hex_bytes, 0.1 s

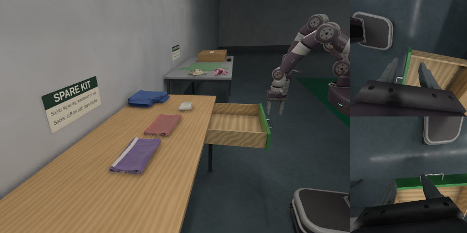R 780 471 1588, -1 100 0, -15 0 -99, 64. L 552 488 1199, 0 100 0, -97 0 24, 55. Base. Camera 1401, -2 38 93, 100 5 0

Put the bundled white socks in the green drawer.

80080080080080080050D8008008008008008006A99438E17FE
